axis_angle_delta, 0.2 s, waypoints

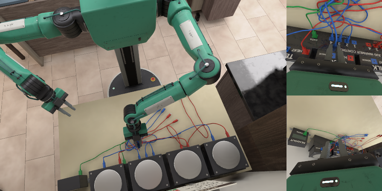R 427 -350 257, 35 36 -86, -72 69 0, 26. L 642 -62 142, 50 -2 -87, 3 100 -1, 11. Base. Camera 801 -32 1098, -40 5 -91, 23 97 -4

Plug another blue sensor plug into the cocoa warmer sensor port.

right position: 0.0 0.1 0.0
left position: 0.5 0.1 -0.2; rotation: 0.08 -0.02 1.00 1.3; gripper: 0.0
base: 0.0 0.0 0.0
